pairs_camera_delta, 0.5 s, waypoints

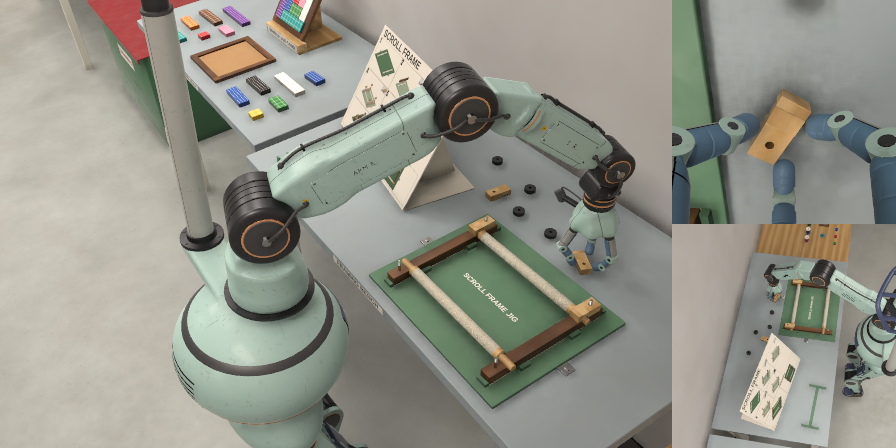R 523 71 1390, 10 75 66, 99 -11 -2, 38, tips 0 -29 146, 23 14 146, -22 13 145. Base. Camera 1047, -10 -74 -66

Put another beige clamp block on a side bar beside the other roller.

position x=+1 y=+4 z=+3 rotation rx=+0.0 ry=+0.1 rz=-0.1 grip=-8 thumb thumb_x=+0 thumb_y=+8 thumb_z=+1 index index_x=-6 index_y=-3 index_z=+1 middle middle_x=+4 middle_y=-2 middle_z=+1 | base forward=+0 left=+0 turn_left=+0.0
